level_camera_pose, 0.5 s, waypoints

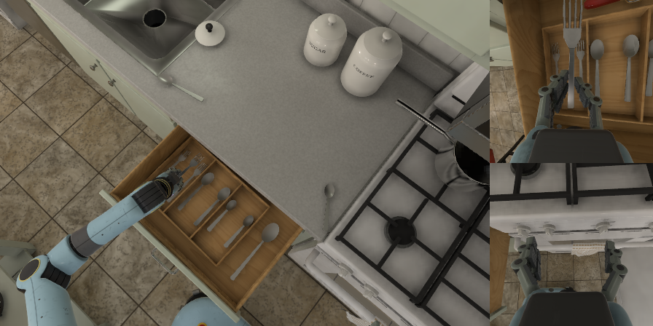R 371 937 -182, 47 71 53, 75 0 -66, 104. L -218 1078 281, 13 88 46, 65 28 -71, 11. Camera 1889, 0 96 29, 100 0 0
R593734205547571553575500434104 L445769320513588546565528429011

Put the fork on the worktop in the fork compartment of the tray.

L436782326501599513572508431000
